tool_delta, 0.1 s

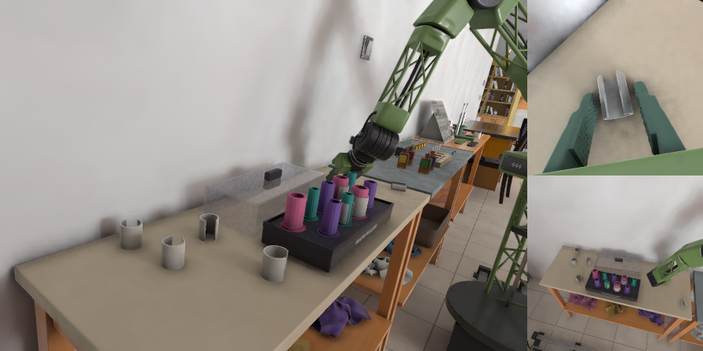R 278 322 1107, -23 71 67, 95 0 32, 44. Base. Camera 332, 3 29 96, 99 -11 0

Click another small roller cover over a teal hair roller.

R500500500500500500475 B500500500
